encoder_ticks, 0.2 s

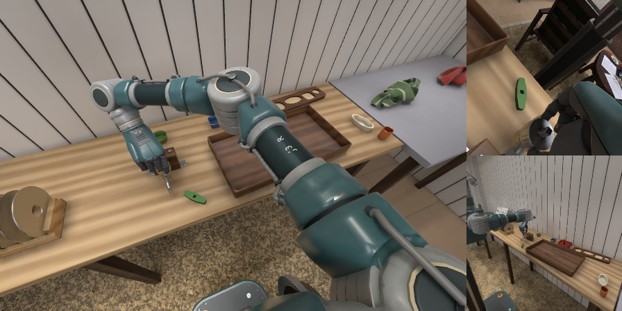R joints 89 0 -102 54 118 -109 -142, 511 54 108, 1 0 -100, -95 -31 -1, 24, tips 15 19 124, 15 73 125, 6 44 74, -10 40 66, -22 39 59. Torso joints 688. Base. Head -21 52. Camera 124 -28 582, 57 -22 -79, -36 -93 0
3062,2044,892,2664,3390,803,434,24,15,19,124,15,73,125,6,44,74,-10,40,66,-22,39,59,688,0,0,2048,1809,2641

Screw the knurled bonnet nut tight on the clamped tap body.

3045,2089,927,2682,3431,860,601,7,17,41,119,18,50,119,6,44,71,-10,40,63,-21,40,56,688,0,0,2048,1809,2641
